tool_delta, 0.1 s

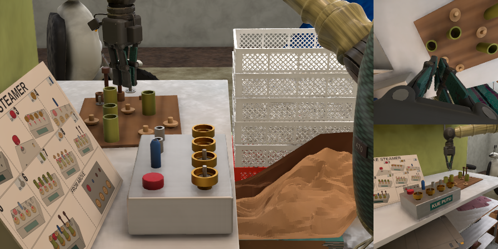R -154 415 1417, 0 100 1, 60 -1 80, 6. Camera 581, -1 35 94, 100 2 0

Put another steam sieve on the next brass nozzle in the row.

R438478500500499500498
